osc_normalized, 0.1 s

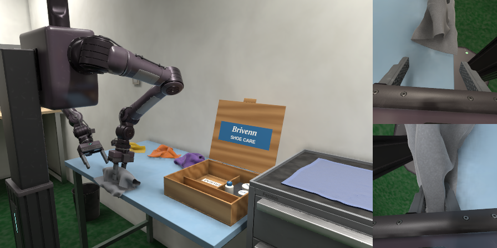R 234 -30 35, -25 -1 -97, 97 0 -25, 26. L 238 164 49, 0 -74 -67, -100 0 0, 90. Base. Camera -363 -1035 523, 71 68 -21, 69 -72 0

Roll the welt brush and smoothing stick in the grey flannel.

[0.001, 0.000, -0.003, 0.005, -0.047, 0.002, 0.71, 0.000, 0.000, 0.000, 0.000, 0.000, 0.000, -0.63, 0.000, 0.000, 0.000]
